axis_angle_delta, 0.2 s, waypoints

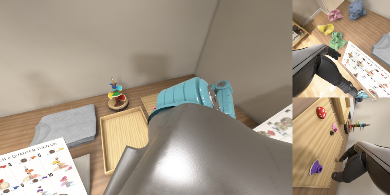R -16 -710 113, 22 -60 -77, 95 32 2, 24, tips 15 20 124, 15 74 126, 6 43 74. L 586 131 405, -31 -40 -86, -79 -40 47, 96, tips 15 12 123, 21 -106 124, 4 -106 125. Base. Head -71 43. Camera 81 -78 631, 24 -69 -69, -94 -33 0

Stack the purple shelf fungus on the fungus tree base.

right position: 0.4 0.4 -4.0; rotation: 0.75 0.55 -0.37 0.1; gripper: 2.4; thumb: 0.0 -0.1 0.0; index: 0.0 0.0 0.0; middle: 0.0 0.0 0.0
left position: 0.0 0.0 0.0
base: 0.0 0.0 0.0
head: 0.1 0.0
